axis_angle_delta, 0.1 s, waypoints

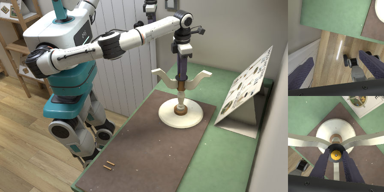R 602 -66 1051, 1 0 -100, 29 -96 0, 37. L 432 297 1098, 0 0 -100, 0 -100 0, 128. Base. Camera 598 -972 1652, -15 77 -62, 99 14 -8

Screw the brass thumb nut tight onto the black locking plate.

right position: 0.0 0.0 -0.1; rotation: -0.06 -0.02 1.00 4.6
left position: 0.0 0.0 0.0
base: 0.0 0.0 0.0
